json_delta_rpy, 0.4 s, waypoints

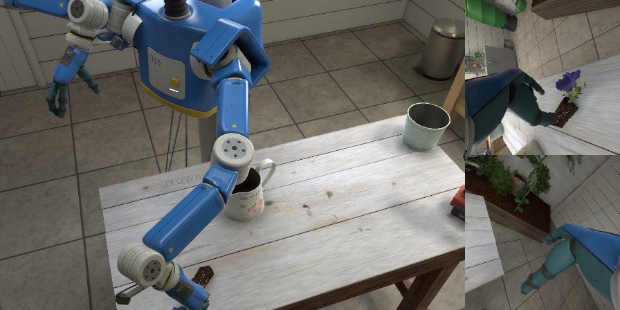R 442 6 340, 0 0 -100, 100 0 0, 96, tips 15 -12 123, 21 106 124, 4 106 125. L 576 481 83, -44 -31 -84, 13 -95 28, 32, tips 15 -14 124, 16 -80 126, 7 -44 74. Base. Camera 902 848 1031, -56 -42 -71, -60 80 0

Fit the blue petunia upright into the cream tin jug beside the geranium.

{"right": {"position": {"x": 0.0, "y": -0.1, "z": 0.0}}, "left": {"position": {"x": -3.0, "y": -10.6, "z": -33.0}, "rotation": {"roll": 0.0, "pitch": -0.9, "yaw": -0.1}, "grip": 0.33, "thumb": {"thumb_x": -0.1, "thumb_y": 0.5, "thumb_z": 0.1}, "index": {"index_x": 0.0, "index_y": 0.2, "index_z": 0.0}, "middle": {"middle_x": 0.0, "middle_y": 0.0, "middle_z": 0.1}}, "base": {"forward": 0.1, "left": -0.1, "turn_left": 0.0}}
